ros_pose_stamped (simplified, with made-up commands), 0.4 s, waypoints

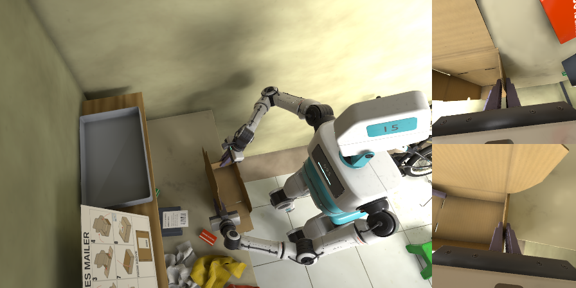R 452 -302 824, 40 -2 -92, -5 -100 0, 8. L 540 -120 823, -5 -83 -55, 100 -6 0, 13. Base. Camera 715 287 2235, -17 -44 -88, -95 32 2
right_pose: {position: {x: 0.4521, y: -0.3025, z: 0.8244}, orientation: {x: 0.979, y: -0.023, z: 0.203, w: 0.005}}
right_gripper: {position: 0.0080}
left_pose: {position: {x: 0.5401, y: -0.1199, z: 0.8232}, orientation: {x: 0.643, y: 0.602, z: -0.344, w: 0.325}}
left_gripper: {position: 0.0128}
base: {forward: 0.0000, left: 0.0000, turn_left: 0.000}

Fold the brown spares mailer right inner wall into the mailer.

right_pose: {position: {x: 0.4522, y: -0.2996, z: 0.8219}, orientation: {x: 0.979, y: -0.034, z: 0.201, w: 0.009}}
right_gripper: {position: 0.0043}
left_pose: {position: {x: 0.5402, y: -0.1000, z: 0.8245}, orientation: {x: 0.651, y: 0.602, z: -0.338, w: 0.316}}
left_gripper: {position: 0.0125}
